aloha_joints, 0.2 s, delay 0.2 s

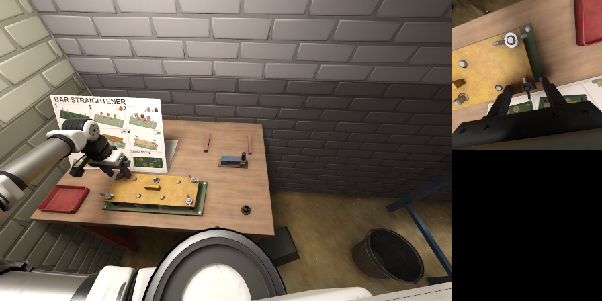R joints -87 102 104 96 79 76 -172, 645 344 77, -1 1 -100, 26 97 0, 60. Torso joints 636. Base. Camera 247 -10 624, 64 -9 -76, -13 -99 0
[-1.512, 1.785, 1.807, 1.684, 1.383, 1.324, -3.006, 0.55, 0.636, 0.000, 0.000, 0.000]

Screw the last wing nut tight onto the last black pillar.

[-1.511, 1.784, 1.807, 1.683, 1.384, 1.325, -3.006, 0.19, 0.636, 0.000, 0.000, 0.000]
